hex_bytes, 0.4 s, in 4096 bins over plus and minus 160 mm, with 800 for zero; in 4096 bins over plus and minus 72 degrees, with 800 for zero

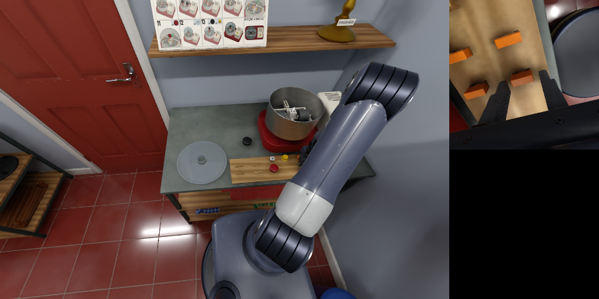R 379 743 400, 0 100 -2, 9 -1 -100, 42. Base. Camera 773, 0 82 57, 100 0 0

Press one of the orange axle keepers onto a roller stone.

8027FB7FD800800800D9D800800800
